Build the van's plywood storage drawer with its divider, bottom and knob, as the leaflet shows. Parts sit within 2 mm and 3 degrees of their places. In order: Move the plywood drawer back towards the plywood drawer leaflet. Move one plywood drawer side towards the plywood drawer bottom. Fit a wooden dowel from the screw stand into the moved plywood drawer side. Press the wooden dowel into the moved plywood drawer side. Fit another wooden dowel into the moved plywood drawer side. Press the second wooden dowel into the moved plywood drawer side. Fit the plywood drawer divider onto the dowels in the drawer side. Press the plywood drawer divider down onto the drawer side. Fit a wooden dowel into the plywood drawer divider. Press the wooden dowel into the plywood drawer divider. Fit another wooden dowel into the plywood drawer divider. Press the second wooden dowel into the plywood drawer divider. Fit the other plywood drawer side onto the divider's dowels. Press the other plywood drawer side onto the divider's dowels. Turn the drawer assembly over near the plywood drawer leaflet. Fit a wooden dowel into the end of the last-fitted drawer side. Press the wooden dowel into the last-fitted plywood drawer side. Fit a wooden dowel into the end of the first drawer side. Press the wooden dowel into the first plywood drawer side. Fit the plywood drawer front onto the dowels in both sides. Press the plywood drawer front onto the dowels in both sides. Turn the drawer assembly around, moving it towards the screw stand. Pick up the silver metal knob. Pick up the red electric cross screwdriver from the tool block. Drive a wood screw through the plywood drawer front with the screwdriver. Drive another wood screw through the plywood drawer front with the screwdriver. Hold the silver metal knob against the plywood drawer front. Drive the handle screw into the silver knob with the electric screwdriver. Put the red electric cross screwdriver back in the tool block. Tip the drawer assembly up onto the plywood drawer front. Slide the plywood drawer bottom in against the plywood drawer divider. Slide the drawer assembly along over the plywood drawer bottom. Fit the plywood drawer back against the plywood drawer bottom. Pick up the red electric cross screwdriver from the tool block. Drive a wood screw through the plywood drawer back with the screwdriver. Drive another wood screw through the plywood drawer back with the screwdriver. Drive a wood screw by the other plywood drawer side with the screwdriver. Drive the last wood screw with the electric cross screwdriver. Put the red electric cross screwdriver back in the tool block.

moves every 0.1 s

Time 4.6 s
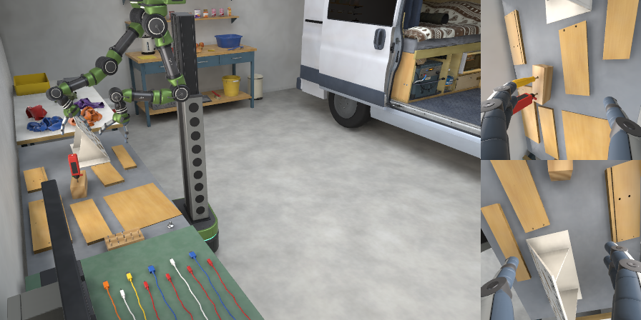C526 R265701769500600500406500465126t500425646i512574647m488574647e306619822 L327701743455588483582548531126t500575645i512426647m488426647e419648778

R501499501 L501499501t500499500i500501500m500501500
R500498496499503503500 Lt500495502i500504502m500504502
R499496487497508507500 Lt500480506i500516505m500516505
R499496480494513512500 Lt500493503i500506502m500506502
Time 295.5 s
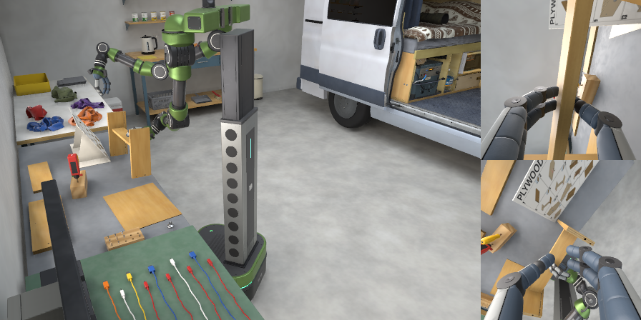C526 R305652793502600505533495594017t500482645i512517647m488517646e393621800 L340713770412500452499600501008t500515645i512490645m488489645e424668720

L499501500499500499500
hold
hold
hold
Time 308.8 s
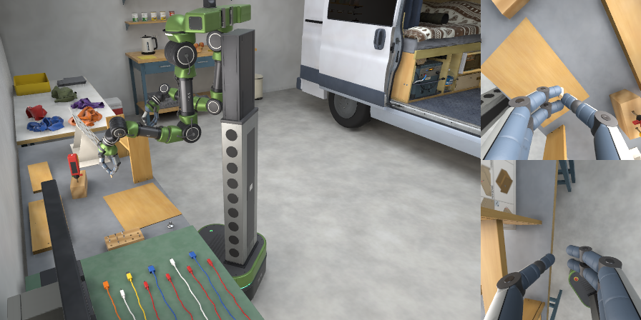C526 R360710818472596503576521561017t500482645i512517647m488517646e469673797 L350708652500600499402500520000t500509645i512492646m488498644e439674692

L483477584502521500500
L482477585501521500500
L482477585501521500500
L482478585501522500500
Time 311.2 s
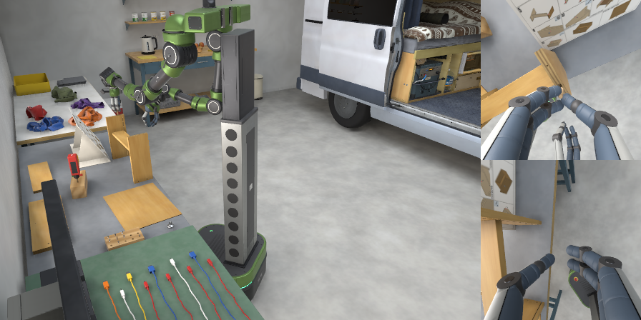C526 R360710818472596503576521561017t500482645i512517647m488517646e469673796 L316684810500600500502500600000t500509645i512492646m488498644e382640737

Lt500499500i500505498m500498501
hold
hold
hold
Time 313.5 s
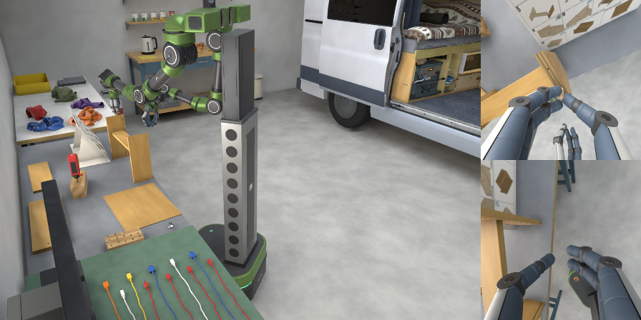C526 R360710818472596503576521561017t500482645i512517647m488517646e469673796 L315686809502600500502500600000t500510645i512493646m488496645e381639737

Lt500497499
Lt500496499m500501500
Lt500495498i500505498
Lt500496498
Lt500499500i500502500
Lt500501500i500499500m500498500
R501499499 Lt500503500i500498500m500497500
Lt500504500i500496500m500495500
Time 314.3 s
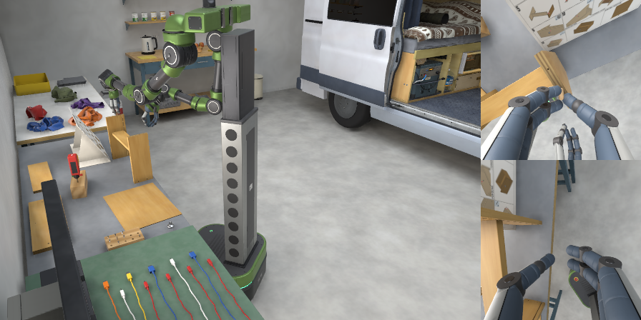C526 R360710818472596503576521561017t500482645i512517647m488517646e469673796 L315686809502600500502500600001t500512645i512492646m488496645e381639737

Lt500505500i500495500m500495500
Lt500506500i500492500m500490501
Lt500504500i500494500m500491501
Lm500493501
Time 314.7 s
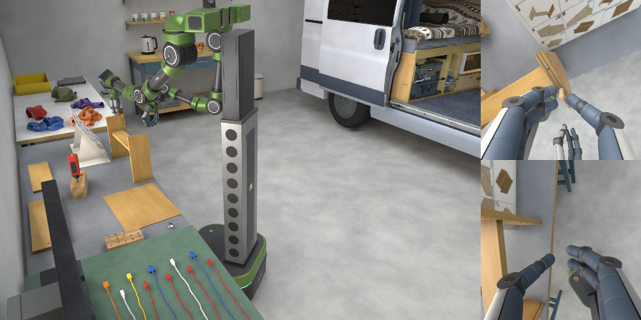C526 R360710818472596503576521561017t500482645i512517647m488517646e469673796 L315686809502600500502500600014t500518645i512485646m488487646e381639737

Lm500496501
L501498499
L500492497
L500486495
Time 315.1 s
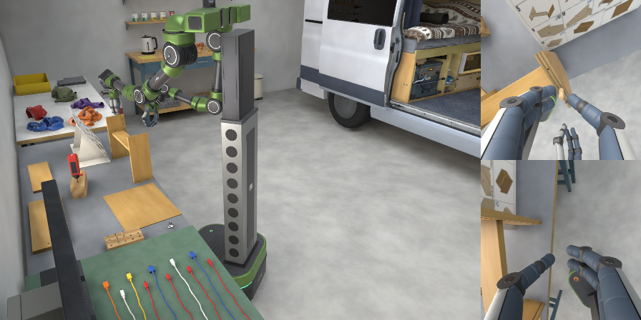C526 R360710818472596503576521561017t500482645i512517647m488517646e469673796 L315685809502600500502500600017t500518645i512484646m488484647e381639737

L498485490500500501500
L498490486
L498497487500500501500
L499504492
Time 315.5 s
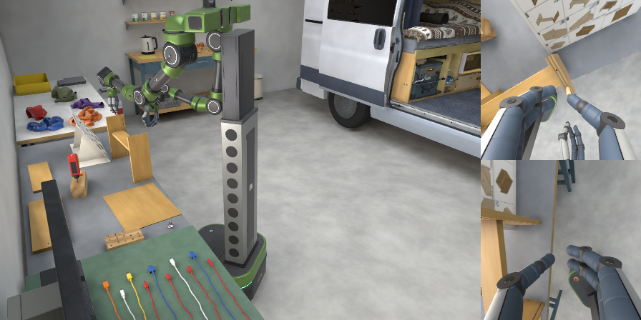C526 R360710818472596503576521561017t500482645i512517647m488517646e469673796 L314682806501600500502500600017t500518645i512484646m488484647e381641735

L500508497
L501511498
L501513498
L501515498499500500500
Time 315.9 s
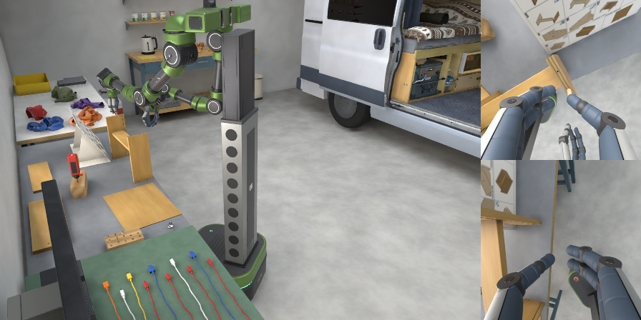C526 R360710818472596503576521561017t500482645i512517647m488517646e469673796 L314683805500600501502499600017t500517645i512484646m488484647e381641734

L501516497t500501501
L501518497
L501520496t500502502
L501522496t500503503
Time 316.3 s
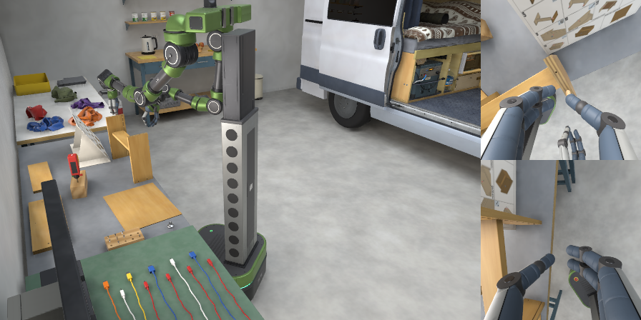C526 R360710818472596503576521561017t500482645i512517647m488517646e469673797 L314685806499600502502498600015t500516644i512484646m488484647e381641734

L501524495t500504503
L501526495t500505504
Lt500506504
L501523494t500508504
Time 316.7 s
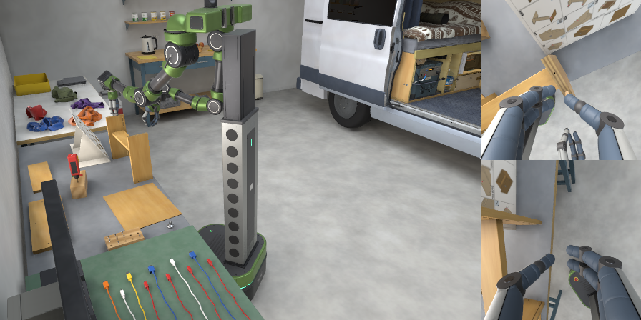C526 R360709818472596503576521561017t500482645i512517647m488517646e468673797 L314686807499600503502497600013t500514643i512484646m488484647e381641734

Lt500509505
Lt500510505
Lt500511505
Lt500511506
Lt500512506
Lt500513506
hold
R498498500 L501521495
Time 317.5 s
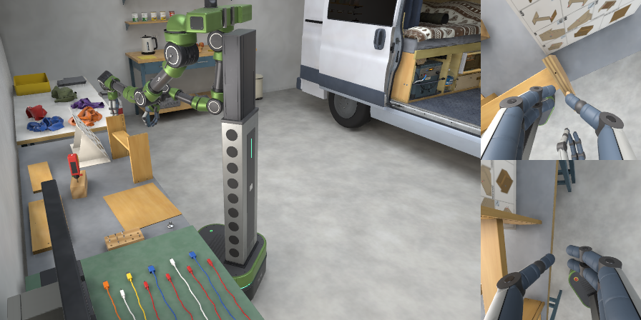C526 R360709817472596503576521561017t500482645i512517647m488517646e468673797 L314686806499600503502497600015t500515645i512484646m488484647e381641734

R498487500 L501512495
R498474501 L500500495t500513505
R498467501 L499486493t500512505
R500469500 L497476489
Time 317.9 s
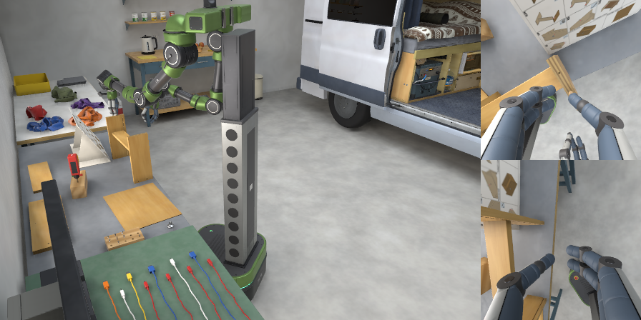C526 R360703818472596503576521561017t500482645i512517647m488517646e467673797 L314685805500600501502499600022t500523649i512484646m488484647e381642734

R501478499 L491474472t500503501
L485481453t500494497
L481491440t500492496
L478496440t500492496
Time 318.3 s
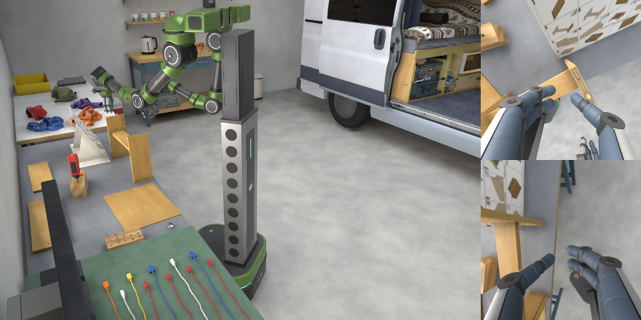C526 R360697818472596503576521561017t500482645i512517647m488517646e466673797 L309678792500600500502500600021t500522648i512484646m488484647e379644728

L482500451t500495498
L487500466
L493500481
hold
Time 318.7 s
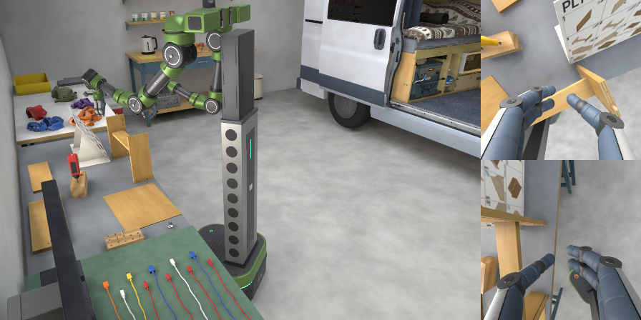C526 R359697818472596503576521561017t500482645i512517647m488517646e466673797 L303678778500600500502500600017t500517646i512484646m488484647e377645721

L501499497
hold
hold
hold
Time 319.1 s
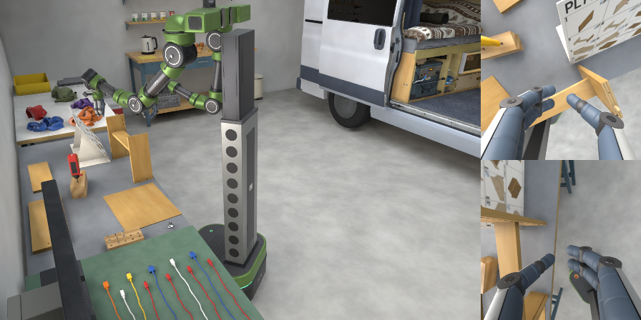C526 R360697818472596503576521561017t500482645i512517647m488517646e466673797 L303678777500600500502500600016t500517646i512484646m488484647e377645721

hold
hold
hold
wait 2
B501499505
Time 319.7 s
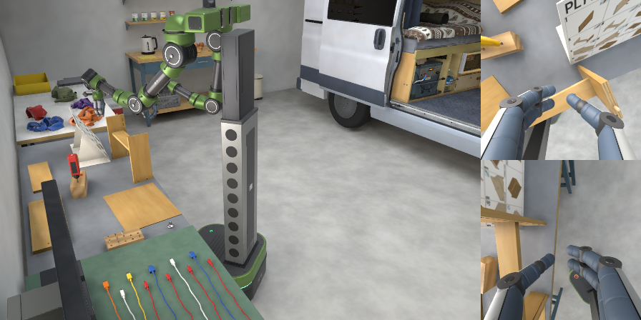C526 R360697818472596503576521561017t500482645i512517647m488517646e466673797 L303678777500600500502500600016t500517646i512484646m488484647e377645721

B503497515
B506495526
B508493536
B510491546
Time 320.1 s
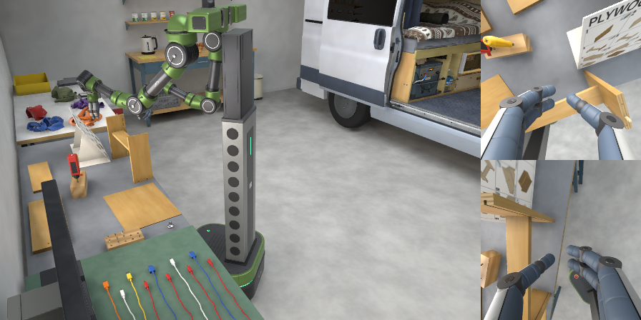C526 R351697810472596500570521568017t500482645i512517647m488517646e460673799 L298678765500600500493500600016t500517646i512484646m488484647e377645717

B512489554
B514488561
B516487567
B517486573
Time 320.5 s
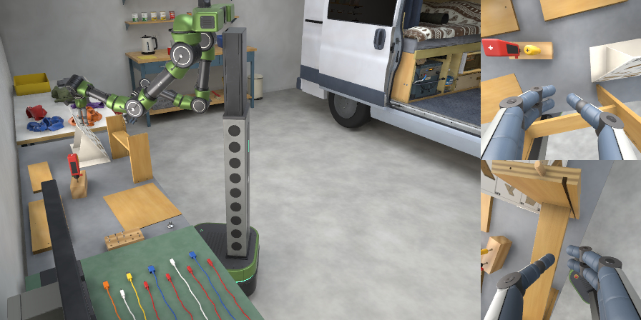C526 R334697792472596495556521580017t500482645i512517647m488517646e445673802 L292678737500600500474500597016t500517646i512484646m488484647e378645706

B518485576
B518485578
B518486579
R502499500 B518486578
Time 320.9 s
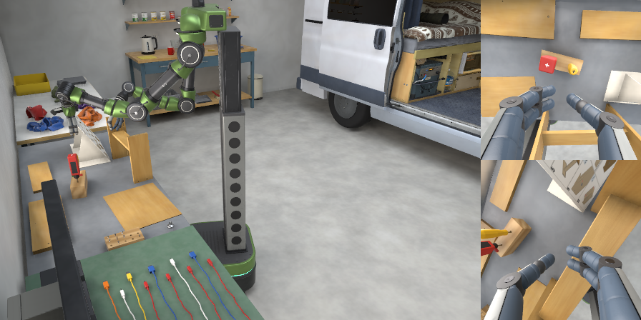C526 R319697765474596488535521591017t500482645i512517647m488517646e424673802 L291678702500600500452500588016t500517646i512484646m488484647e382645692

B517486575
B516486571
B515487565
B513489559
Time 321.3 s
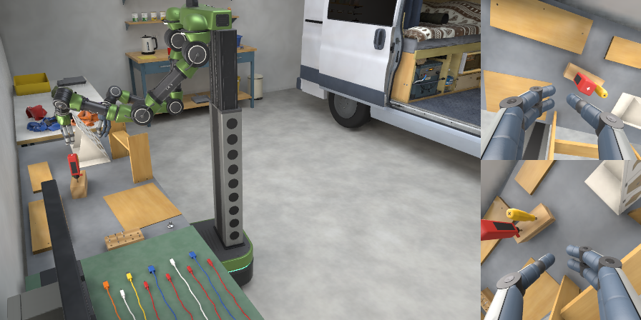C526 R312697742477596484517520596017t500482645i512517647m488517646e406673797 L296678674500600500436500577016t500517646i512484646m488484647e389645681

B511490551
B510492543
B508493533
B505496523
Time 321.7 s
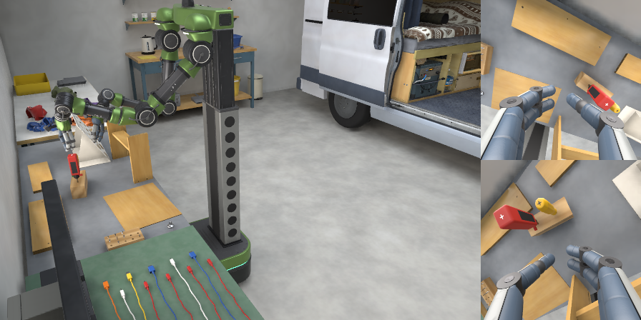C526 R310697724480596481503520598017t500482645i512517647m488517646e395673792 L303678655500600500426500567016t500517646i512483646m488484647e394645675

B502498512
hold
hold
hold
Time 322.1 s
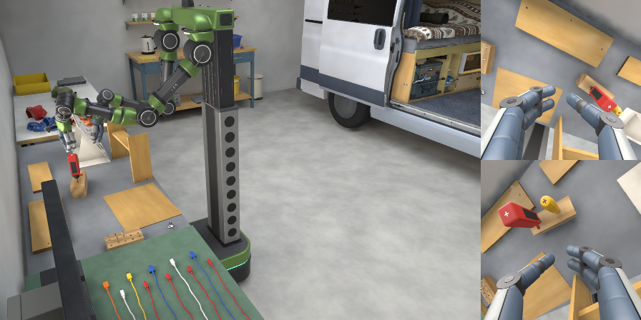C526 R310697722480596480502521598017t500482645i512517647m488517646e394673791 L305678653500600500425500566016t500517646i512484646m488484647e395645674

hold
hold
L507506493500497500500
L515513485500492500500
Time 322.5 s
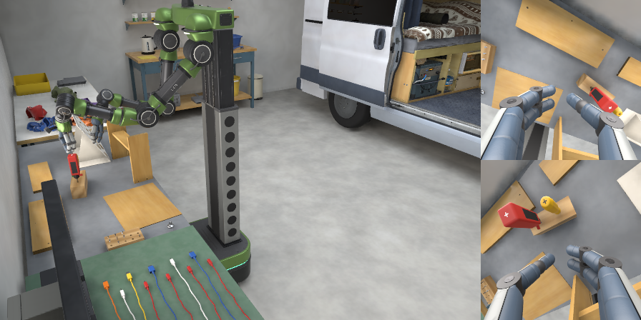C526 R310697722480596480502521598017t500482645i512517647m488517646e394673791 L305679653500600500424500565016t500517646i512484646m488484647e395646674

L527523474500487500500
L535529465500483500500
L541536458500479500500
L543539454500477500500
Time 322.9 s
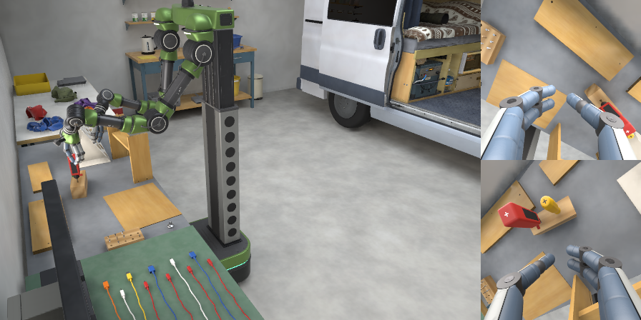C526 R310697723480596480502521598017t500482645i512517647m488517646e394673791 L317690639500600500412500547016t500517646i512484646m488484647e405653672

L544541452500476500500
L544541452499476500500
L545542453499476500500
L545541453499477500500
